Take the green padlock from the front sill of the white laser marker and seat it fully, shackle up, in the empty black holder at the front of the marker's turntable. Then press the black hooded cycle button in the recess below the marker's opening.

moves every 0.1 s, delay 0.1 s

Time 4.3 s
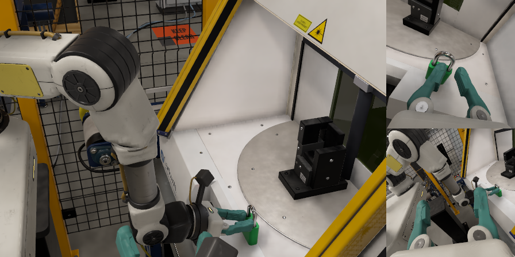C534 R489591331488507599597521510072e422602252 L524656401590530532537487408014e465562377

L509499504e498502494
L508499503e498502494
L505498502
hold
hold
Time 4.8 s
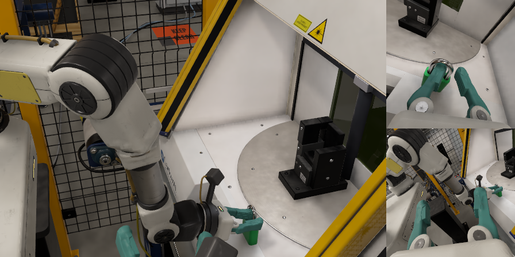C534 R489591331488507599597521510072e422602252 L528656402590530531537487408014e464564374

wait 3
L499500501500500500485
hold
hold
L498499501
hold
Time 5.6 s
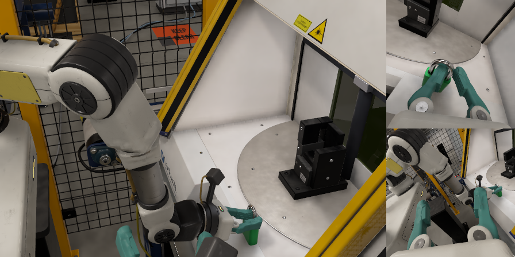C534 R489591331488507599597521510072e422602252 L528656402590530532537487408008e465564375

hold
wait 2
L499490501e496494493
L499481502e492487487
L501470506e488480483
L503465512e487479484
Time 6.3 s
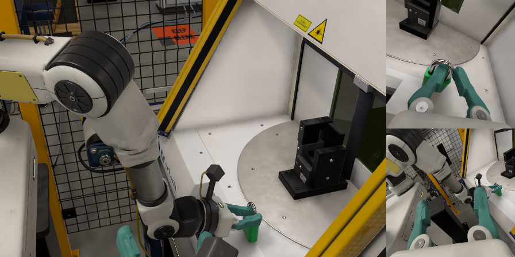C534 R489591331488507599597521510072e422602252 L528653402590531531536487408008e463561372

L509462524e490479492
L514462536
L518470547
L521479552
L526486553
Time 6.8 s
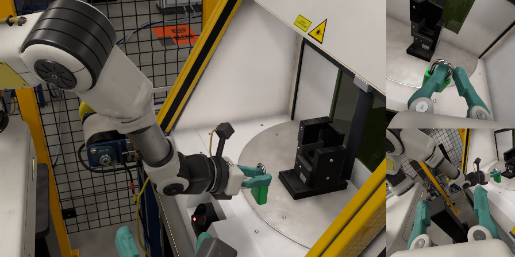C534 R489591331488507599597521510072e422602252 L534635417590531532537487408008e461551375

L529489550500501500500
L530492541
L530495532
L527497521
L522499513
